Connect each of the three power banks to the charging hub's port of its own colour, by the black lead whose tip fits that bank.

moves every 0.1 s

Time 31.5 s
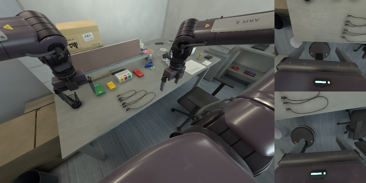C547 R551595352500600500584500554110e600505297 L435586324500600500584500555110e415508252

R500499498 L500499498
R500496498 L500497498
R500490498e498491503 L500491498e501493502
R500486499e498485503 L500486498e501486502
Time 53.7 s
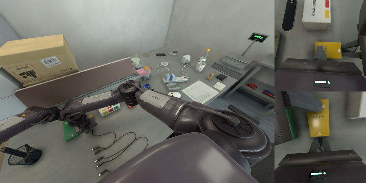C547 R424662311492599513583500555017e499571318 L413656332549581532551503414000e391556244

R502497499499499501500
R503487496495495504500
R504476494491491507500e525491523 L502503497499500501500
R510471496487487510500e538491530 L499491495498500503500
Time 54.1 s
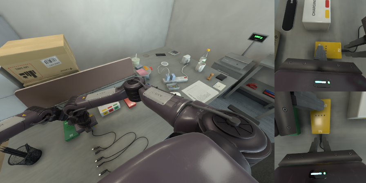C547 R425656310486599505579508561017e505570323 L413656332549581532551503414000e392556244

R516471500484484512505e549496531 L497476493496500505510
R525477508484483514500e556502528 L498461489495499508508
R532483514483483514508e560503522 L503458480494499509510
R536487517483483513500 L514475468493499509500e493477483
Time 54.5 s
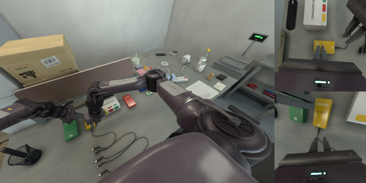C547 R435646313469592476558538572024e529569335 L412643326540588527552503414010e389543239

R537488519483483513505 L524495458493499509503
R536488520484483513500 L529505454494500508500e493499484
R534489519485484512500 L530505455494500508503e494501487
R526491514488488509500 L531506454494499508500e498499494
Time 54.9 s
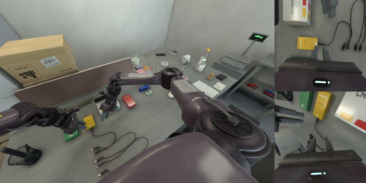C547 R450641322463576447529564571029e546569338 L424642307528594519552501415016e385540231

R517494509492492506500 L531507455494499508500
R508497503 L530510456494499508500
R503499499499499500500 L527515459494500508500
L520516469495500506500
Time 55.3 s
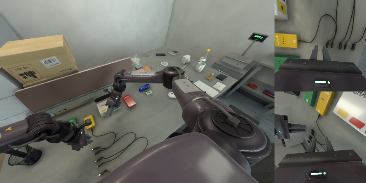C547 R455639324463570438520571568029e548568339 L436647289515598511553501415016e386540231

R500500499500500500500 L513514480497500504503e505505513
L507509490498500502500e504502510
hold
hold
